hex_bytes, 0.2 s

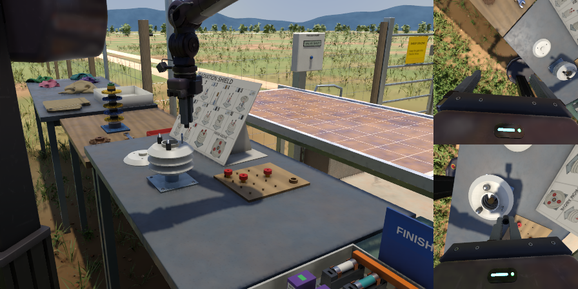R -88 251 987, 1 100 0, 50 0 87, 14. L -527 -4 1223, 0 100 0, 94 0 -34, 110. Base. Camera 440, 0 32 95, 100 0 0

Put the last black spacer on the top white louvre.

8767B0888800800800FFF8007F7802800800800000800800800
